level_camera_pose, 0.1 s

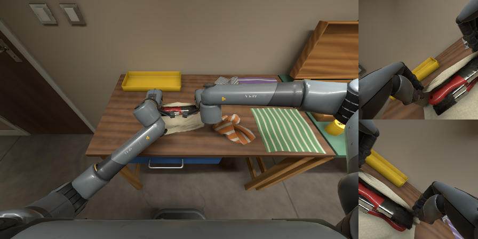R 92 494 493, 0 90 43, -1 -43 90, 0, tips 15 40 123, 24 49 124, 6 45 124, -13 48 121. L -98 490 486, 0 91 43, 0 43 -91, 0, tips 16 -36 124, 24 -50 125, 6 -49 125, -13 -48 121. Base. Head 0 52. Camera 1416, 0 79 62, 100 0 0
R523624373500590543499457590000t500500500i500500500m500500500r500500500 L476622371500591543500543409000t500500500i500500500m500500500r500500500 B500500500 E500500

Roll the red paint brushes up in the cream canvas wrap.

R523624372500590544499456590000t505527487i499482491m500494496 L475623370500590543500543410001t505469486i498519491m500509495 E501500
